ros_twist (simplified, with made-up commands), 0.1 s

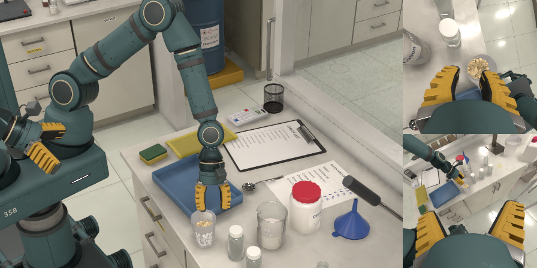R 402 -22 392, 41 69 -60, 84 -54 -4, 87. L 524 307 111, 35 -29 -89, -55 -84 5, 39. Camera 1406 -386 1127, -65 49 -57, 63 78 -4

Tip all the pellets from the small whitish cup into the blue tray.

right_twist: {linear: {x: 0.000, y: -0.001, z: 0.000}, angular: {x: 0.00, y: 0.00, z: 0.00}}
right_gripper: {position: 0.087}
left_twist: {linear: {x: 0.035, y: -0.020, z: -0.091}, angular: {x: 0.00, y: 0.00, z: 0.00}}
left_gripper: {position: 0.037}
